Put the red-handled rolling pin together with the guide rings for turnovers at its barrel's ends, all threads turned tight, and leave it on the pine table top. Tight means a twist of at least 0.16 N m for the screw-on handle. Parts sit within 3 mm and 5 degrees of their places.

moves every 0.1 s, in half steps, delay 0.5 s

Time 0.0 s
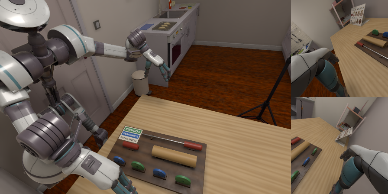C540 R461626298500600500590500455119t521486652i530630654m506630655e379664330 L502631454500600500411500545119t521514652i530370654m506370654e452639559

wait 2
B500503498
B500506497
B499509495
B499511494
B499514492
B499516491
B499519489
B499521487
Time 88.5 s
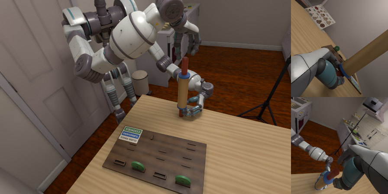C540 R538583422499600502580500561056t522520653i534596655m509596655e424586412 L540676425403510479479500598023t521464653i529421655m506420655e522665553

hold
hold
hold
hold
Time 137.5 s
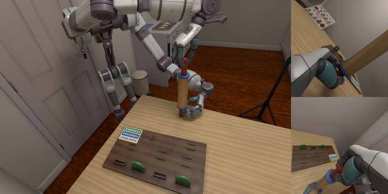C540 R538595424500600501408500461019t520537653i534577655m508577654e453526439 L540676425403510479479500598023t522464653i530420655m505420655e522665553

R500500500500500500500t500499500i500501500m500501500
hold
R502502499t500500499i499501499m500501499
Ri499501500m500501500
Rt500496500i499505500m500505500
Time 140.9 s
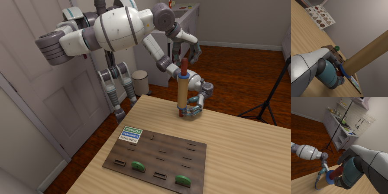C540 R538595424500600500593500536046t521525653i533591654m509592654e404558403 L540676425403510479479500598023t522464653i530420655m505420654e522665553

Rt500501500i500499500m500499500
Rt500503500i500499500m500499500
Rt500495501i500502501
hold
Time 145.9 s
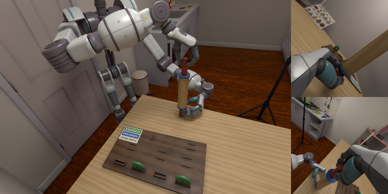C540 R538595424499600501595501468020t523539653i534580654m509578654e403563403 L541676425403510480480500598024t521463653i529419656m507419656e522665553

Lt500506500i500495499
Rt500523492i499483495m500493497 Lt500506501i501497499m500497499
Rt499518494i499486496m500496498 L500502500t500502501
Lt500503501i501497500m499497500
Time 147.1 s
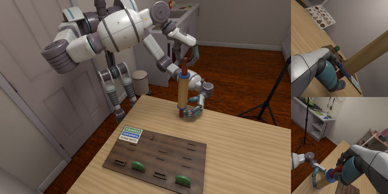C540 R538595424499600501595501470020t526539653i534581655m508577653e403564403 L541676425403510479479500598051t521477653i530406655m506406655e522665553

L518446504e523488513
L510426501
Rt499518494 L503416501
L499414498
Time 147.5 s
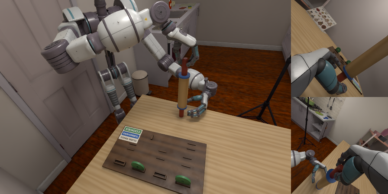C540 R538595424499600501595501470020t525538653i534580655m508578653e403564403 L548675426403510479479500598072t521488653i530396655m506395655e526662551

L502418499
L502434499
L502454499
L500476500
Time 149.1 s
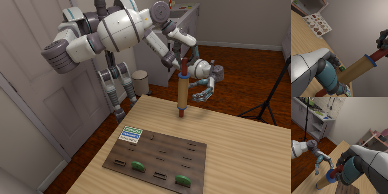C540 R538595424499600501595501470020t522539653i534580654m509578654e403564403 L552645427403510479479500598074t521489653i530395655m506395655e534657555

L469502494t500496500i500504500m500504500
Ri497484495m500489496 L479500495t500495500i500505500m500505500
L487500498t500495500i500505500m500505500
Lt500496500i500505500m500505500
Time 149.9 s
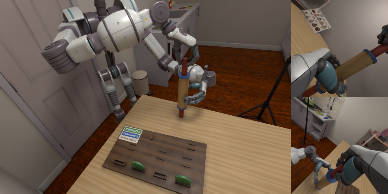C540 R538595424499600501595501470020t521539653i534579654m509579653e403564403 L540646425402499479479499598067t521486653i530399655m506399655e525664555

Lt500496500i500499500
Lt500496500
Lt500493499i500506499m500503500
Lt501480496i500516497m500508499
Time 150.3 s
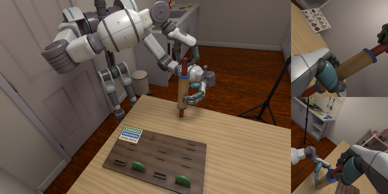C540 R538595424499600501595501470020t521539653i534579654m509578653e403564403 L540647424402499479479499598056t521481653i530405655m506405655e525664555

Lt503468491i500523495m500512497
Lt503466491i499524495m500512497
Lt503465490i499525494m500513497
hold
Rt503525491m500490496 L500500500
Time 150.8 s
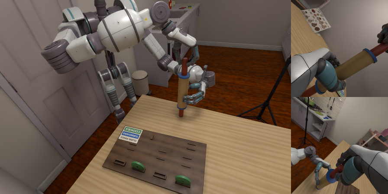C540 R538595424499600501595501470020t521539653i534579654m509579653e403564403 L540647425402499479479499598049t521476653i530407654m506406654e525664555

R500498500t501512497i499493498m500495499 L500498500
R500494500t500499500i500500501m500499500 L500494500
R500488500i500501500m500501500 L500486500
R500478500e498484501 L500478500
R498472501t500500499i500501499m500501499e498480501 L500472500
R497470504t500499500i500501500m500502500e501482502 L498468501
R499472503t500495500i499505500m500506500e503486501 L498470501
R500470500t500490500i499510500m500510500e503484501 L500468500
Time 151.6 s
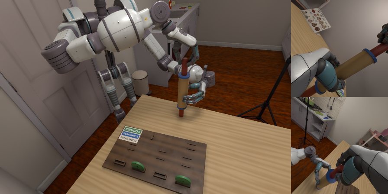C540 R538595424499600501595501470023t521537653i534580655m509579654e403564403 L540646424402500479479499598047t521475653i529409654m505408654e525664555

R500466500t500489500i500510500m500510500e503482501 L500472500498500501500
R500460500i500506500e504478503 L500478500
R500448500m500502501 L498486501
R497440499 L498490501
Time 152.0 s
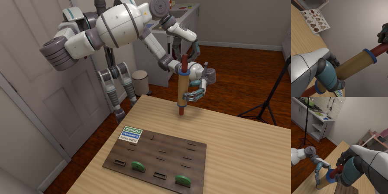C540 R538589424499600501595501470026t521535653i534582655m509581654e403560403 L540641424402500479479499598047t520475653i529409654m505408654e526663555

R491442496 L499498498500502496500
R482446484 L499504494501504490500
R465458469 L498508488501508481500t506465490m501514496
R449470457e449490489 L497514481501510472500
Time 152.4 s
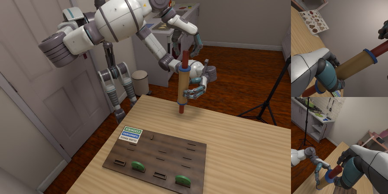C540 R538581424499600501595501470047t521524653i534592655m509592654e404556403 L540636424402499479479499598047t519475653i529409654m505408654e527663555

R436478446e436496487 L495514478503512467500
R430480442e434500488 L495514478502512465500
R432484446e437504489 L496518480501512463500
R439486451e442504490 L495518478501512463500
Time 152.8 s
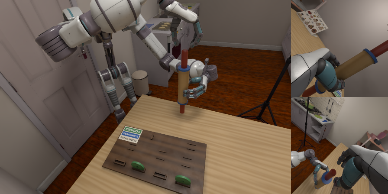C540 R536569422499600501595501470048t521524653i534593655m509592655e404550404 L540636424402504481481500598047t519475653i529409654m505408655e529661554

R452486462500500500500e454502495 L496516480501512463500
R468490474 L497514481501512463500
R482496487 L496516484500510462500
L494522489498510462500
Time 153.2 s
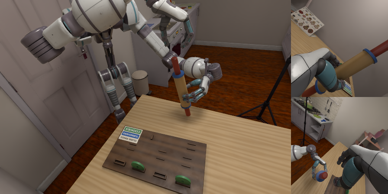C540 R522565410500600501595501470048t521524653i534593655m509592655e392549401 L539641419404527489490503599047t520475653i529409654m505408654e535655549

L494524494499510464500
L496520497499508464500
L497522499498508462500
L496524500498508462500
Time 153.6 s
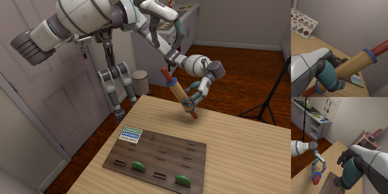C540 R514562403500600501595500470048t521524653i534593655m509592655e383550400 L538646415414551498499504600047t520475653i529409654m505408654e540648543

L496522500498508462500
L494522501496508463500
L494524501496508463500
L494526501496506463500
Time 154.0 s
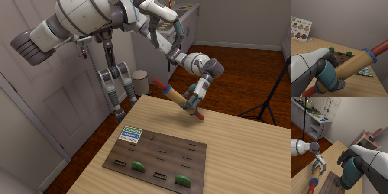C540 R513562403500600501595501470048t521524653i534593655m509592655e382550400 L538653414431572502507503600047t520475653i529409654m505408654e543644542

L494526501496506463500
L492526502496506463500
L492526502494506464500
L492526502494504464500
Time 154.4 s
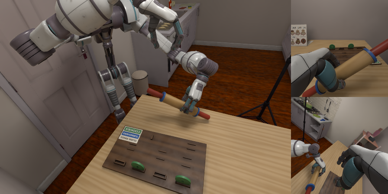C540 R513562403500600501595501470048t521524653i534593655m509592655e382550400 L537659414453588504513502599047t521475653i529409654m505408654e545643543

L494528501495502471500
L494526501495502478500
L496528502497502486500
L498528501
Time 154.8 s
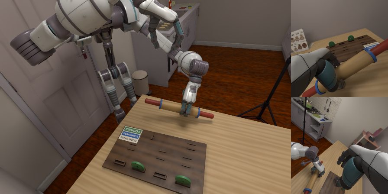C540 R513562403500600501595501470048t521524653i534593655m509592655e382550400 L537666414479598503518501598047t521475653i529409654m505408654e546642546

L500526500499500498500
L500522500
L499520503
L498518501
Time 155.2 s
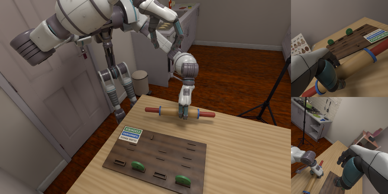C540 R513562403500600501595501470048t521524653i534593655m509592655e382550400 L537673414498600500520500598047t522475653i529409654m505408654e546644549

L498518501
L500516500
L501512502
L500506500
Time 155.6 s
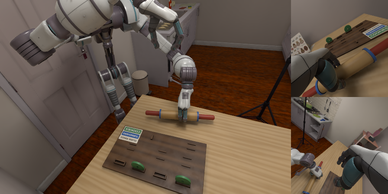C540 R513562403500600501595501470048t521524653i534593655m509592655e382550400 L537679414500600500520500598047t522475653i529409654m505408654e544646550

hold
hold
hold
L500502500t502475494i500517496m500509497
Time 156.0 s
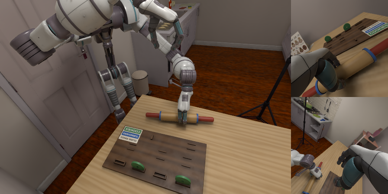C540 R513562403500600501595501470048t521524653i534593655m509592655e382550400 L537684414500600500520500598047t522475653i529409654m505408654e543647550

Lt500492499i500505499m500503499
Lt500501500i500499500m500499500
hold
Li500499500m500499500
Lt501500500m500499500
R500498500 Lt500503500i500497500m500497500
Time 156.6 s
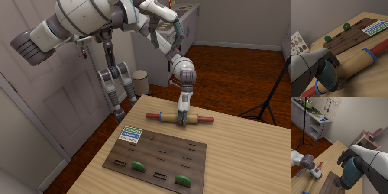C540 R513562403500600501595501470048t521524653i534593655m509592655e382550400 L537684414500600500520500598047t522476653i529409654m505409654e543648551

Lt500508500i500493500m500493500
Lt499507500i500492500m501492500
Lt499504500i500496500m501496500
Li500501500m501500500
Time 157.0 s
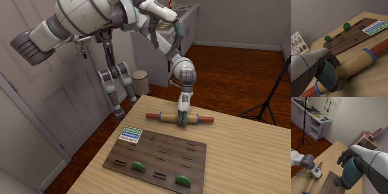C540 R513563403500600501595501470048t521524653i534593655m509592655e382550400 L537684414500600500520500598051t522478653i529406655m505407654e543648551

Lt500499500i500502500m500502500
L500498500t500502500i500499500m500499500
L500488500t500504500i500495500m500495500
L500474500
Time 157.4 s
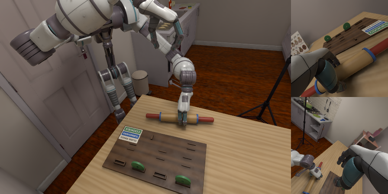C540 R513562403500600501595501470048t521524653i534593655m509592655e382550400 L537685414500600500520500598064t522484653i530400655m505400654e543648551

L500452500e518480495
L500434500
L502420499
L499416498
L499418498
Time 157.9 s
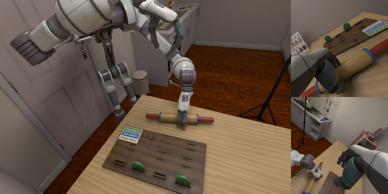C540 R513562403500600501595501470048t521524653i534593655m509592655e382550400 L537683414500600500520500598070t521487653i530397655m506396654e543648551

L500428500
L500448500
L502468499
hold
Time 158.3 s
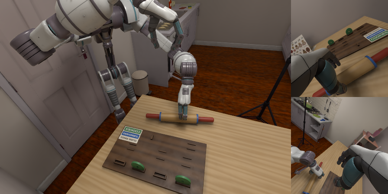C540 R513562403500600501595501470048t521524653i534593655m509592655e382550400 L537669414500600499520500598073t521488653i530395655m506395654e547643549

L500496500
hold
hold
hold
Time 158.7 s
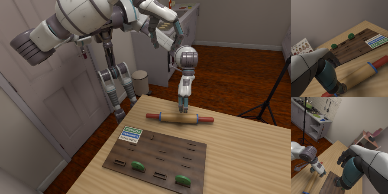C540 R513562403500600501595501470048t521524653i534593655m509592655e382550400 L537656414500600500520500598073t521488653i530395655m506395654e550638546

hold
hold
hold
hold
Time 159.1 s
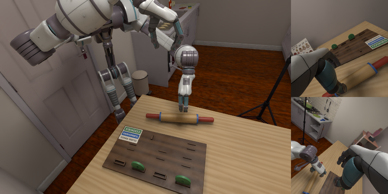C540 R513562403500600501595501470048t521524653i534593655m509592655e382550400 L537655414500600500520500598073t521488653i530395655m506395654e550637546

hold
hold
hold
hold
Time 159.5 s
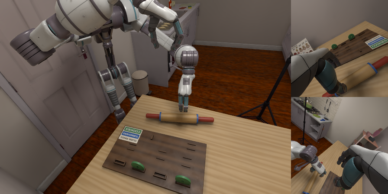C540 R513562403500600501595501470048t521524653i534593655m509592655e382550400 L537655414500600500520500598073t521488653i530395655m506395654e550637546

done
